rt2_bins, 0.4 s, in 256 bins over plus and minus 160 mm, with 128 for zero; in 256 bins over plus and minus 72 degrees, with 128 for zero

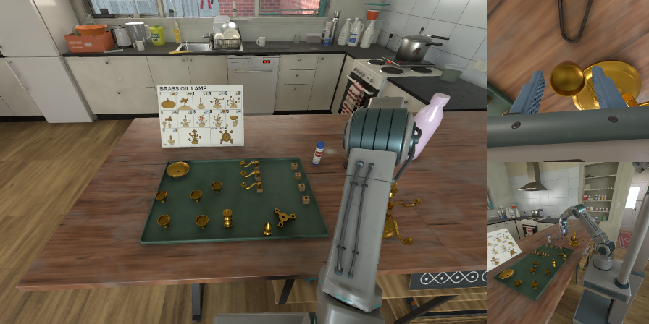R 583 -299 1005, -4 -1 -100, -50 -86 3, 56. Base. Camera 9 149 1541, 76 0 -65, -1 -100 0

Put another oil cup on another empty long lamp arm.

0 128 134 146 128 128 128 125 128 128 128
